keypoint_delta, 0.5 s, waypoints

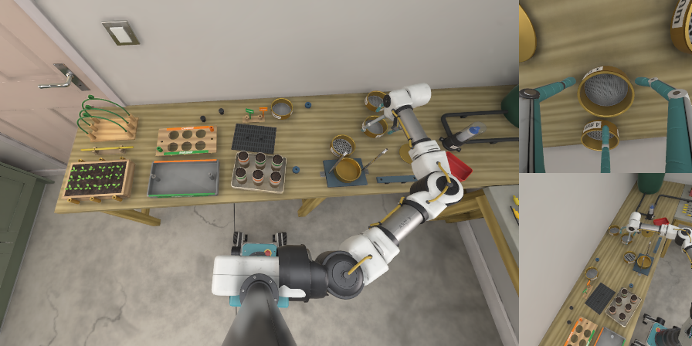R 579 913 610, 6 97 23, -78 -10 61, 131, tips 0 -72 199, 62 36 199, -63 36 200. Base. Camera 959, -1 93 36, 100 1 0

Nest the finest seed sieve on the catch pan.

R499521500505500499497499504t500500500i500500500m500499500 B500500500
